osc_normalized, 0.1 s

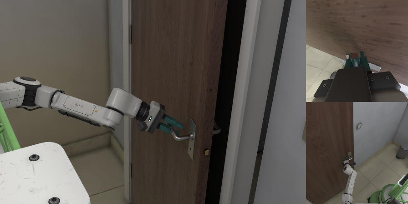R 250 -679 1007, -46 -76 -45, 0 -51 86, 20. Camera -956 43 2076, 73 -38 -56, -45 -90 2

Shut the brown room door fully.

[-0.011, -0.120, 0.000, 0.001, 0.001, 0.042, 1.00]
